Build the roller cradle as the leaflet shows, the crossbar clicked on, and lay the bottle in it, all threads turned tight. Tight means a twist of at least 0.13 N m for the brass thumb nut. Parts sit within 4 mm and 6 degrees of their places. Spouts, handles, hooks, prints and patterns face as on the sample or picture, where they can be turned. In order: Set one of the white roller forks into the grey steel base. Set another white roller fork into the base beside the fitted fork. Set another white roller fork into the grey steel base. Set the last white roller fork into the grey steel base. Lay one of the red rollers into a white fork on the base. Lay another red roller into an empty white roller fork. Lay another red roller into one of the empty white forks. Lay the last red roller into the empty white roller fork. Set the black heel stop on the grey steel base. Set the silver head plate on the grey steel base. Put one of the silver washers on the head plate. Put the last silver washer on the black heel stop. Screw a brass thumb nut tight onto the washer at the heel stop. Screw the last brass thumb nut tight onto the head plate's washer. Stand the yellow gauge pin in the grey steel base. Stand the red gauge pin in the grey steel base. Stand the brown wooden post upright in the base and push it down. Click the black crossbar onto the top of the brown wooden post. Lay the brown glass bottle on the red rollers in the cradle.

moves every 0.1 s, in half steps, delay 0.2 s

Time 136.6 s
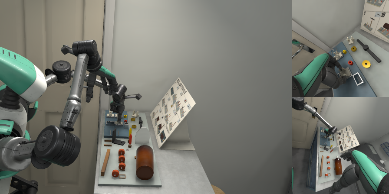C521 R464601511500600499549501587096t515488623i521606624m504606625r487607622l472604602e449609427 L480679630500600499511499401014t515474624i515435626m506455562r490457556l478458551e401618626

Lt500501500i500499500
Lt500502500i500498500
Lt500502500i500498500
Lt500506500i500493500m500501502r500501501l500501501
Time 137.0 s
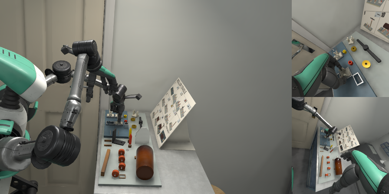C521 R464601511500600499549501587096t515488623i521606624m504606625r487607622l472604602e449609427 L480679630500600499511499401017t515476624i515434626m506455562r490457556l478458551e401618626

Lt500507500i500491500m500501506r500500503l501502504
Lt500504500m500500507r500502506l500501503
Lm500500506r500501503l501502505
Lm500500506r501503504l500500503
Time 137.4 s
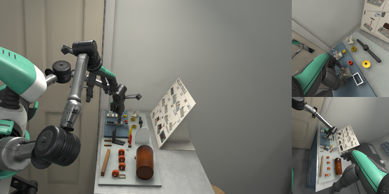C521 R464601511500600499549501587096t515488623i521606624m504606625r487607622l472604602e449609427 L480679630500600499511499401027t515482624i515425626m506456567r490458559l478459554e401618626

Lr500502504l500500503
Lm500500503r500501503l500500502
Lr500500502
Lm500500501
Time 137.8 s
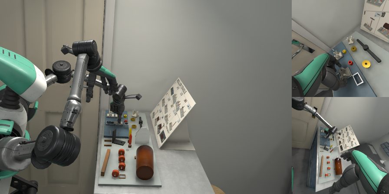C521 R464601511500600499549501587096t515488623i521606624m504606625r487607622l472604602e449609427 L480679630500600499511499401027t515482624i515424626m506456573r490461564l478460558e401618626

Lr500499501l501500501
L500498500r500499501
L500488500
L499476502500502500500l500501501
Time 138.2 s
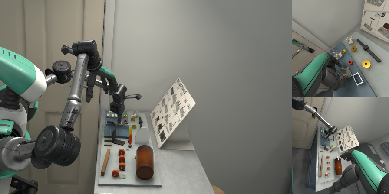C521 R464601511500600499549501587096t515488623i521606624m504606625r487607622l472604602e449609427 L480679630500600499511499401027t515482624i515424626m506456574r490460565l479460559e401618626

L504472507501514502500
L508474515501524504500
L511482522501532504500
L512490524501536504500
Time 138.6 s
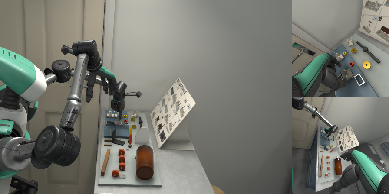C521 R464601511500600499549501587096t515488623i521606624m504606625r487607622l472604602e449609427 L481674632498600499502499400027t515482624i515424626m506456574r490460566l478461560e400617627

L513494522500538506500
L513494522500538506500e481496507
L513496522501538504500
L513496522503538505500
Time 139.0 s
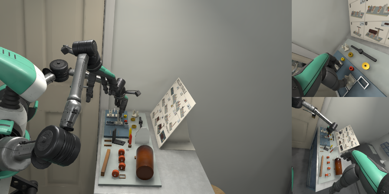C521 R464601511500600499549501587096t515488623i521606624m504606625r487607622l472604602e449609427 L484673637494600500476499403027t515482624i515424626m506456574r490460566l478461560e397617629

L513498522503538505500
L513498522503538503500
L513498522503538503500
L513498522503538503500
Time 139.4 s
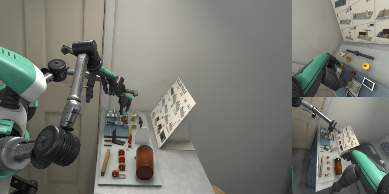C521 R464601511500600499549501587096t515488623i521606624m504606625r487607622l472604602e449609427 L487672641491600504450499413027t515482624i515424626m506456574r490460566l478461560e393619631

L513496522503538503500
L511498522503536503500
L511498522503538503500
L513498522503538503500e491502504
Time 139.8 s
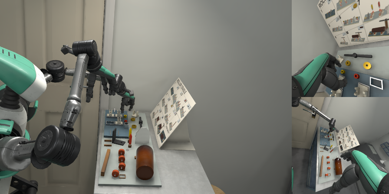C521 R464601511500600499549501587096t515488623i521606624m504606625r487607622l472604602e449609427 L489672646491599509428500430027t515482624i515424626m506456574r490460566l478461560e391621632

L513496522505538504500
L513496522505538504500
L511498522504538501500
L511498522504538501500
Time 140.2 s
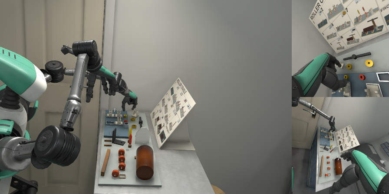C521 R464601511500600499550501587096t515488623i521606624m504606625r487607622l472604602e449609427 L492671651492599515412500453027t515482624i515424626m506456574r490460566l478461560e390622633

L511496522506538502500
L513498522506538502500
L513498522504538501500
L511498522504538499500
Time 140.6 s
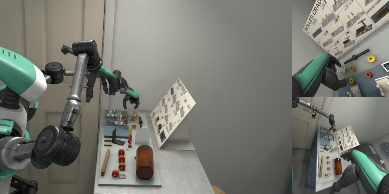C521 R464601511500600499549501587096t515488623i521606624m504606625r487607622l472604602e449609427 L495671656496598520402500478027t515482624i515424626m506456574r490460566l478461560e389624634

L511498522506538500500
L510498524506538500500
L511496522506538500500
L511498522504538499500e525506492
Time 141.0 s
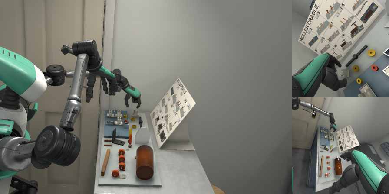C521 R464601511500600499549501587096t515488623i521606624m504606625r487607622l472604602e449609427 L498671661502597524400501506027t515482624i515424626m506456574r490460566l478461560e392627634

L511500522504538499500
L510504524506538500500
L509512521506536500500
L509518519504532499500
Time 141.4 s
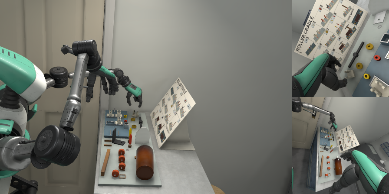C521 R464601511500600499549501587096t515488623i521606624m504606625r487607622l472604602e449609427 L500671665510596526405501532027t515482624i515424626m506456574r490460566l478461560e398629631

L505522512502520499500
L502524507502510499500
L499514502
L498506499500500500500
